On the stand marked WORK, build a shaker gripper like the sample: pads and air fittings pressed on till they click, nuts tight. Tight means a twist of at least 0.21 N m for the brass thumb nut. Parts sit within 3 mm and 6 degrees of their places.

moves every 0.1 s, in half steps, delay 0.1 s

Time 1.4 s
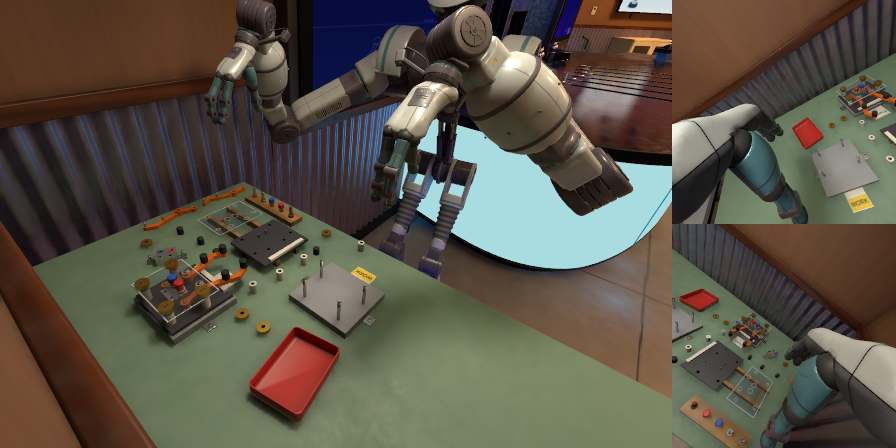C534 R436569487500600500445500417119t521487652i530630654m506630655e452606575 L532570390501600500554499584119t521514652i530370654m506370654e642579415

hold
B501501500
B503505500
B505509500
B508514500
B510518500
B513523500
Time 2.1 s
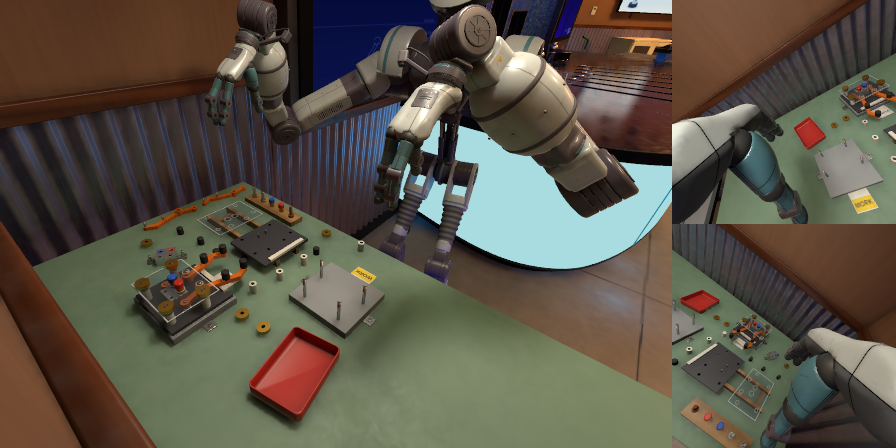C534 R438569483500600499445499417119t521487652i530630654m506630655e455606570 L534570386501600500554499584119t521514652i530370654m506370654e644579409

B515526500
B516529499
B518532499
B519534500
B520536500
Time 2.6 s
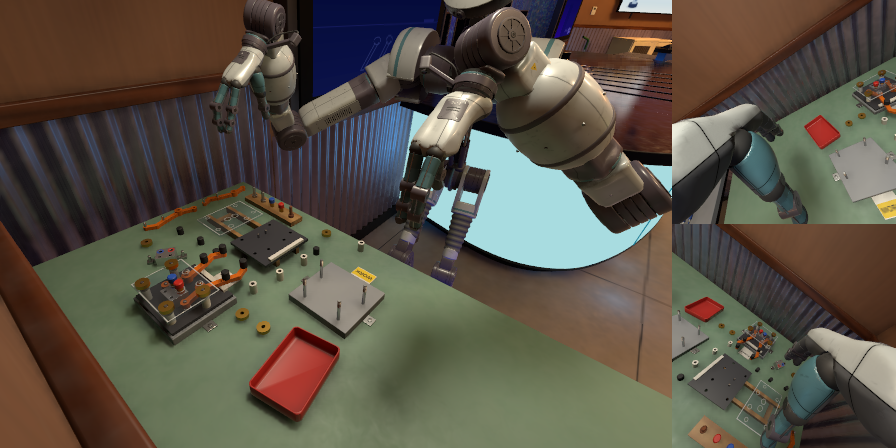C534 R445569469500600500445500417119t521487652i530630654m506630655e462606557 L541570372501600500554499584119t521514652i530370654m506370654e651579396

B521537500
B522538500
B522538500
B521537499
B520536499
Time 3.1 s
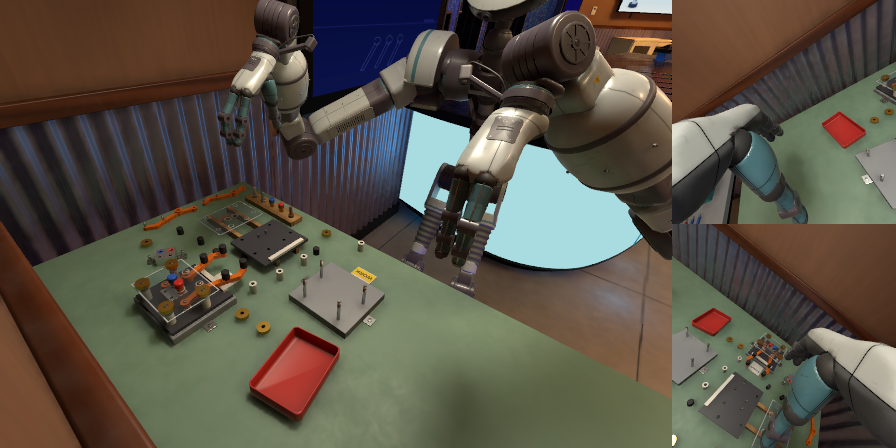C534 R455569448500600500445500417119t521487652i530630654m506630655e472606537 L552570352501600500554499584119t521514652i530370654m506370654e661579376

B519534500
B518532500
B517529500
B515526500
B512522500
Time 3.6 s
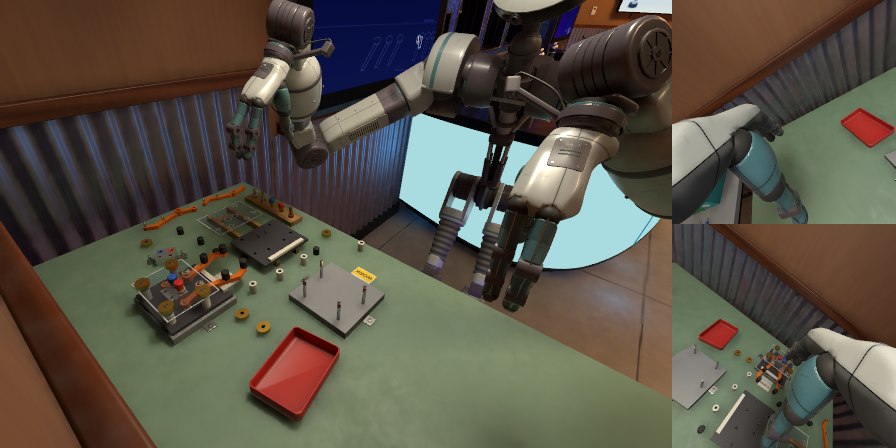C534 R466569428500600500445500417119t521487652i530630654m506630655e483606516 L562570332501600501555499584119t521514652i530370654m506370654e672579354

B510518500
B508514500
B505509500
B503504500
hold
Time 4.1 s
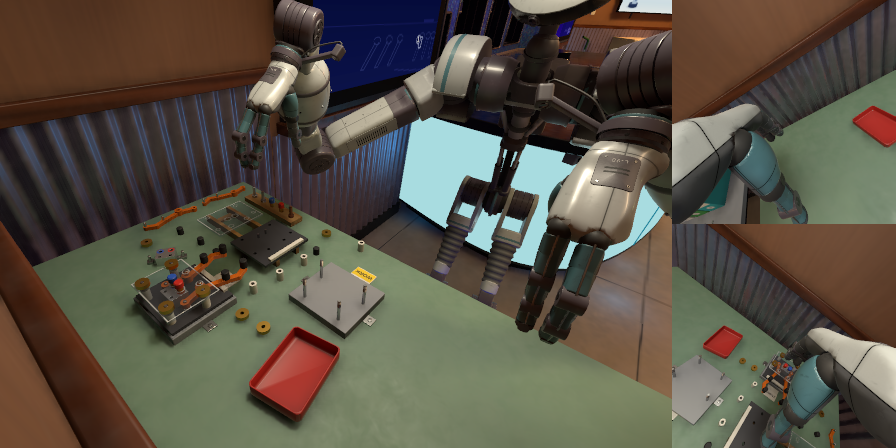C534 R470569420500600500445500417119t521487652i530630654m506630655e486606509 L566570324501600501555499584119t521514652i530370654m506370654e675579348

hold
hold
hold
hold
hold
